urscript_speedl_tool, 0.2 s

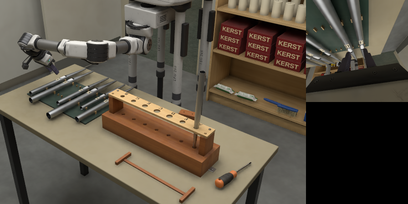R -487 833 1695, 34 85 41, -78 1 62, 38. Base. Camera 933, 1 51 86, 100 -1 0

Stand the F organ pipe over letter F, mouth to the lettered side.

speedl(in_tool([0.024, 0.071, 0.087, -0.02, -0.03, -0.02]), a=5)
rq_move(167)
set_base([0.000, 0.000, 0.00])
